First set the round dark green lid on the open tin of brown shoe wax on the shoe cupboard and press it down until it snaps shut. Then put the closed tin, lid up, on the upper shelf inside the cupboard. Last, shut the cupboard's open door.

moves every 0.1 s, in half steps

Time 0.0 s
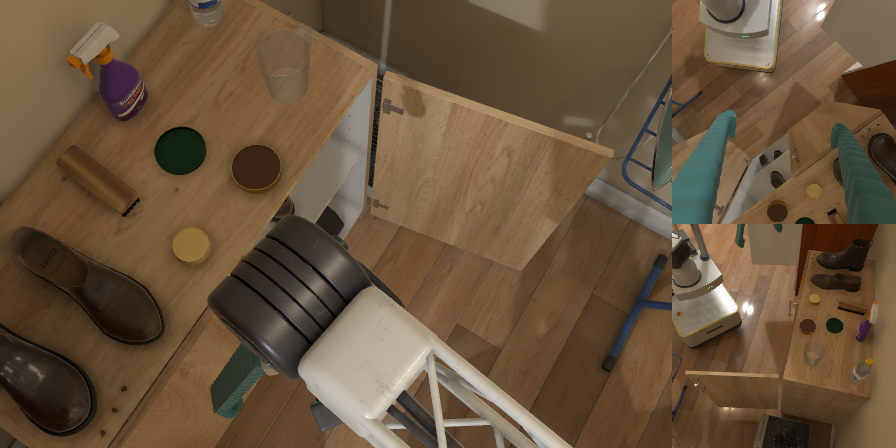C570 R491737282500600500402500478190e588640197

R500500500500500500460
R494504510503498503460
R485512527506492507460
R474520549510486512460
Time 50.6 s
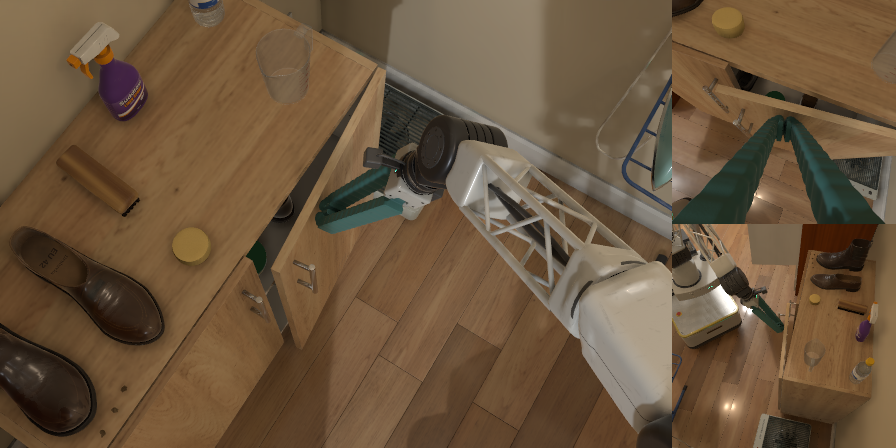C570 R494817368457589513530500595000e580655251

R472498510501500504500
R474498509
R479500508
R489500505
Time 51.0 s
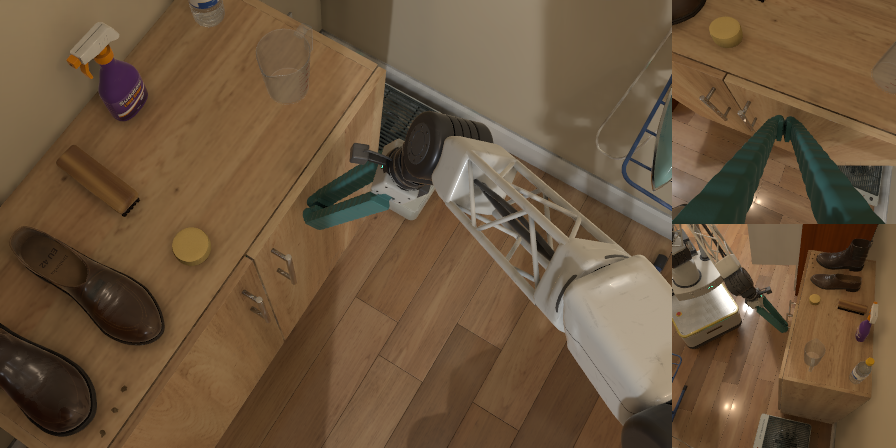C570 R489817369456589514530500595000e578656253

hold
hold
R500500500
hold
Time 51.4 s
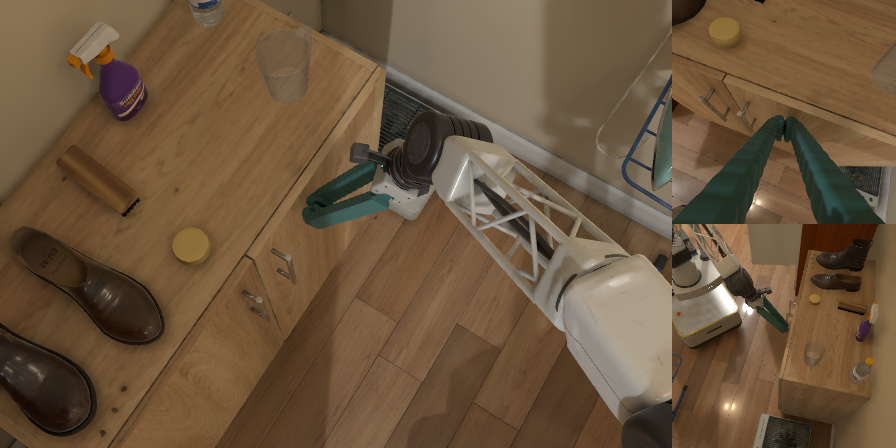C570 R489817370456589514530500595000e578656253

R509498495500500500540
R523494485500500500540
R537480477500500500540
R548462470500500500540
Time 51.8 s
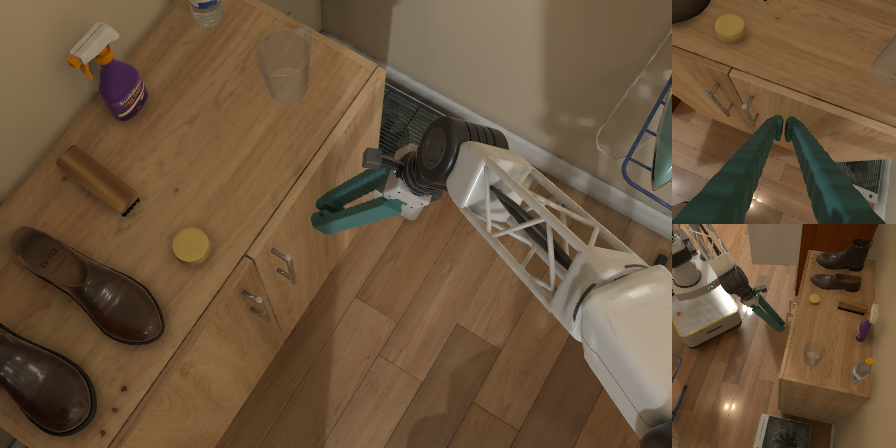C570 R495814366455588514530500595008e580654250

R547442468500500500540
R542432472500500500540
R535432478498500499540
R528438482498500499540
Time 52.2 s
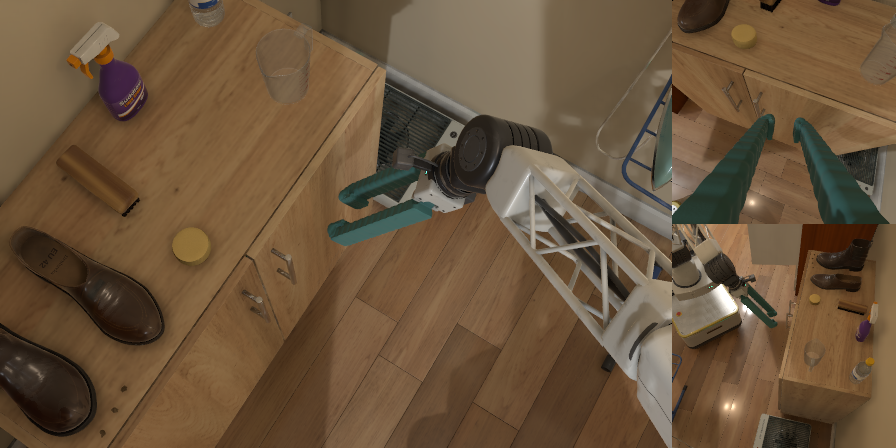C570 R503800361455588515530500595043e588649238

R521454486499498498540
R516468489499498498540
R509484495498500499540
R504492499498500501540
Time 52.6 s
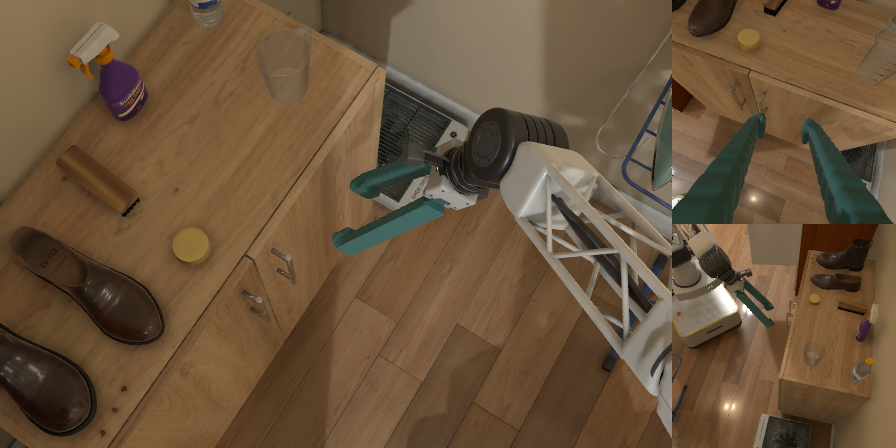C570 R506794359455588514530500595079e590647234

R500496500500500500540
R500500500500500500540
R500500500500500500540
R501500502500500500540
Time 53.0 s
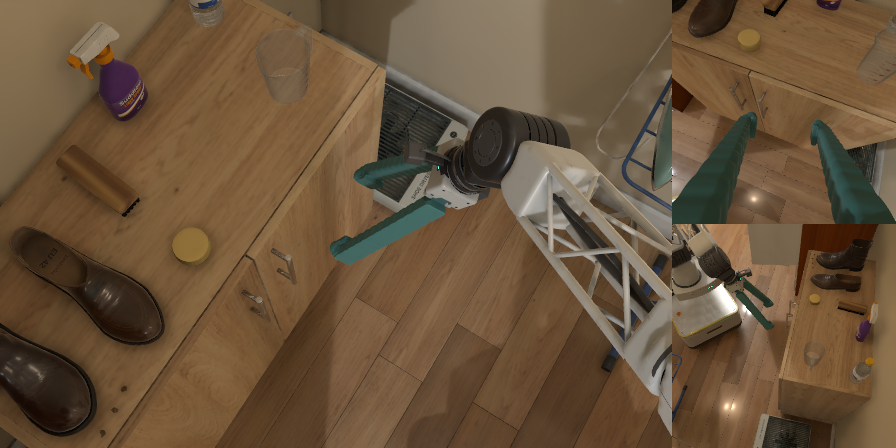C570 R506794359455588514530500595115e590647233

R500500500500500500540
R500500500500500500540
R500500500500500500540
R500500500500500500540
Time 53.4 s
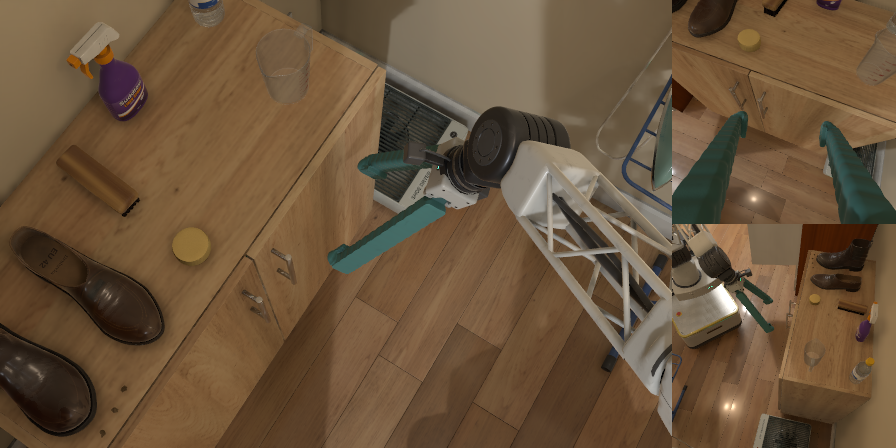C570 R506794359455588514530500595151e590647234

R500500500500500500540
R500498500500500500534
hold
hold
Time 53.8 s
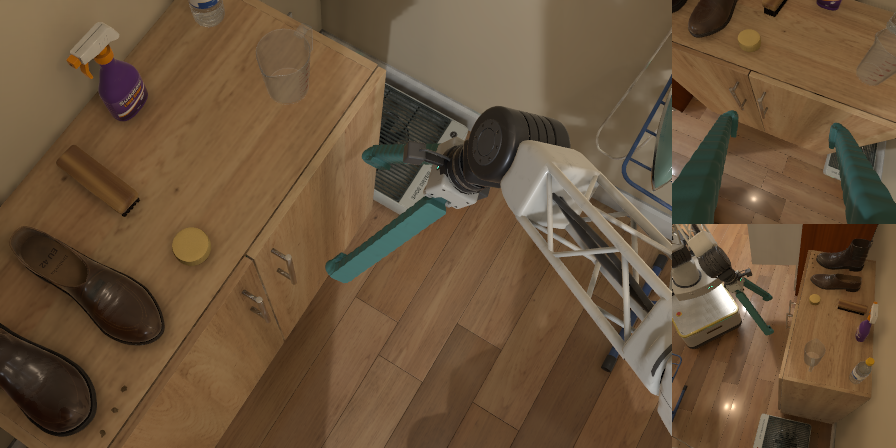C570 R506794359455588514530500595187e590647234

hold
hold
hold
hold
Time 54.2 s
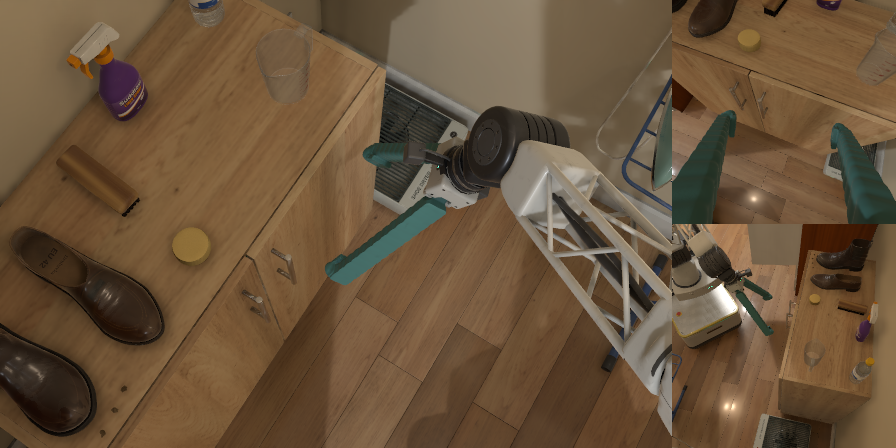C570 R506794359455588514530500595190e590647234

hold
hold
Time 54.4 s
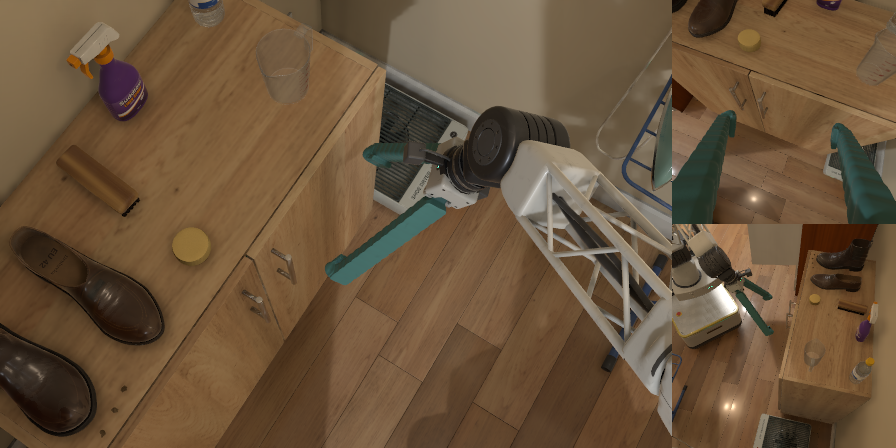C570 R506794359455588514530500595190e590647234

hold
R500500500
done
